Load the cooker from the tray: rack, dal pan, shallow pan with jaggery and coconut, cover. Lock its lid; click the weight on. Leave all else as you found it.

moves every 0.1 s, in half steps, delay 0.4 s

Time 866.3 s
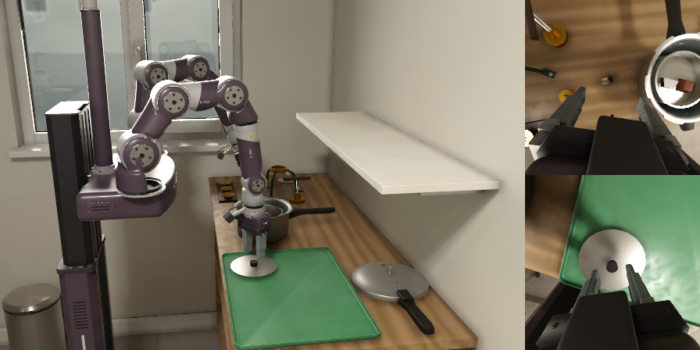C517 R494673603500600500569500428048e478548596 L492648716537593493481500402094e440538695

R499508497
R499502497
hold
R498498499500500500468
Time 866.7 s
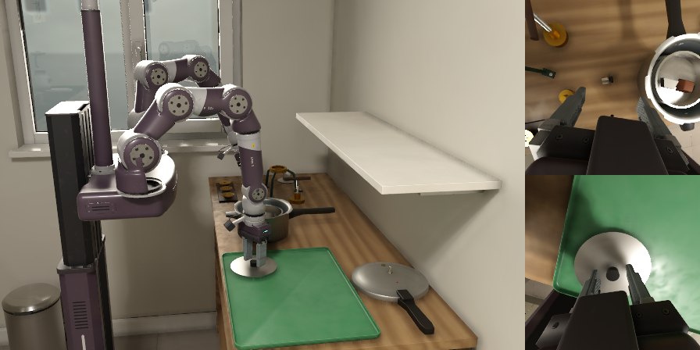C517 R494678603500600500569500428048e480553597 L492648716537593493481500402094e439538695

hold
hold
hold
R499496497
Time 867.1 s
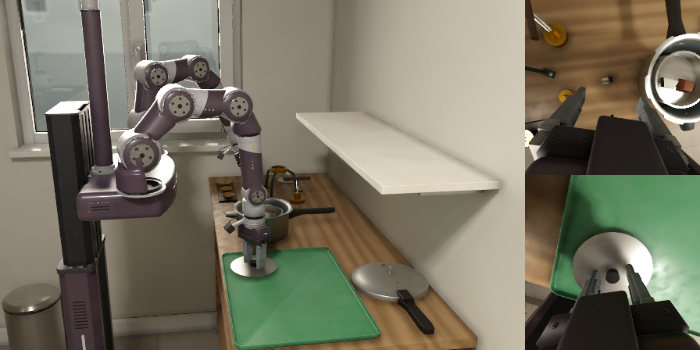C517 R494679603500600500569500428048e480553597 L492648716537593493481500402094e440538695

R499478497
R497456501
R499434515
R502420530
R504416550
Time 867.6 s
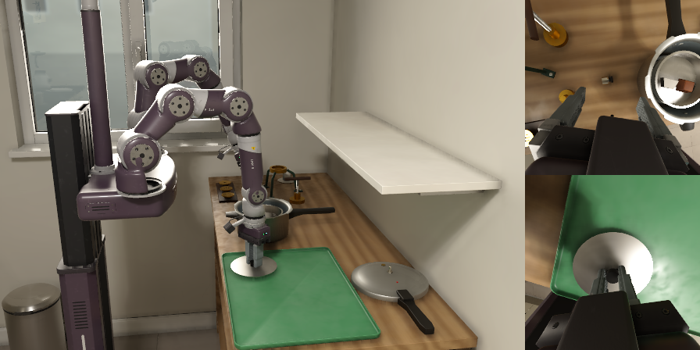C517 R494679603500600500569500428023e479552597 L492648716537593493481500402094e440538695

R504422567
R507432579
R510444586
R511458595500500500500
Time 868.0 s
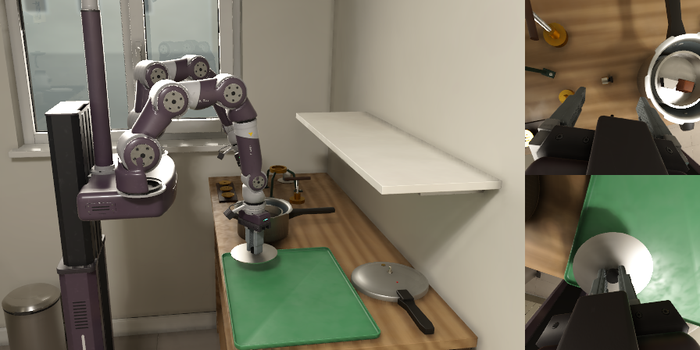C517 R495664608500600500569500428023e472539598 L492648716537593493481500402094e440538695

R510470599
R511484601
R511492603
R510498605
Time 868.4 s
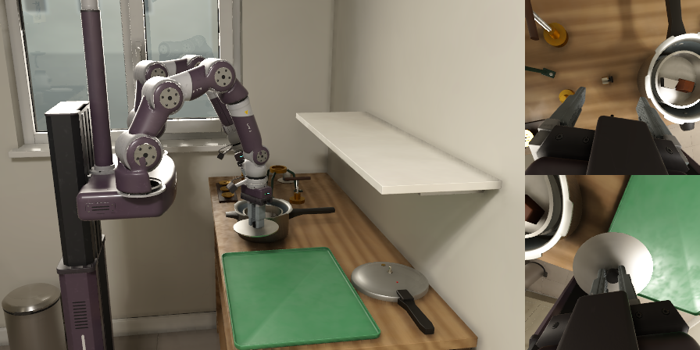C517 R496651625500600500569500428023e466534606 L492648716537593493481500402094e440538695

R511498603
R511498597
R511498589
R508498568
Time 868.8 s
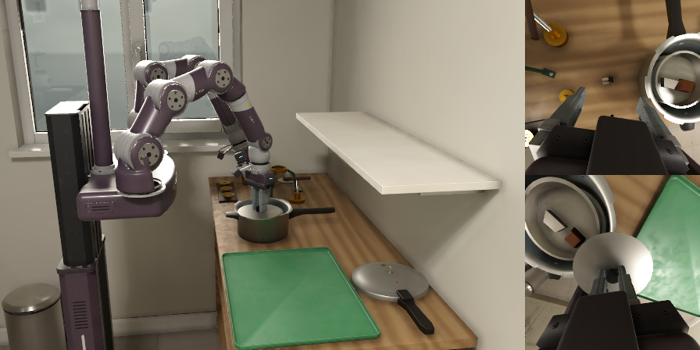C517 R498648646500600499569499428023e465539617 L492648716537593493481500402094e440538695

R503500546
R501504522
R500508506
hold
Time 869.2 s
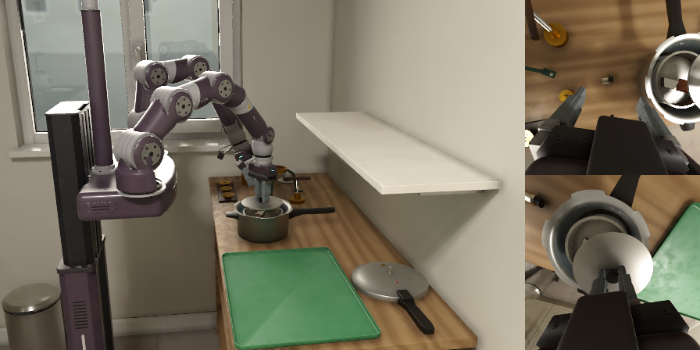C517 R500648666500600499570500428023e465548626 L492648716537593493481500402094e439538695

hold
R497498497
hold
R499500497
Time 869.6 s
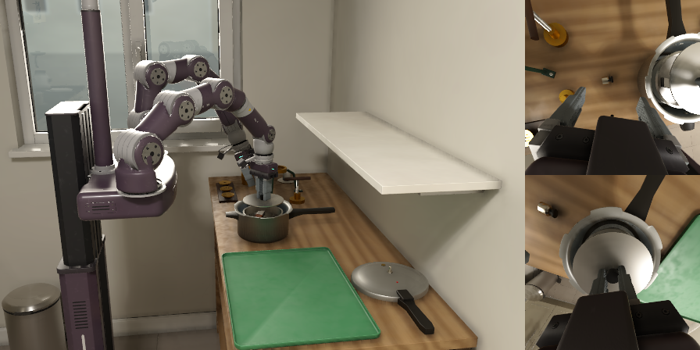C517 R501650671500600500570500428023e465551628 L492648716537593493481500402094e439538695

R498512499
R496526501
R496534501
R496532499
R496526499
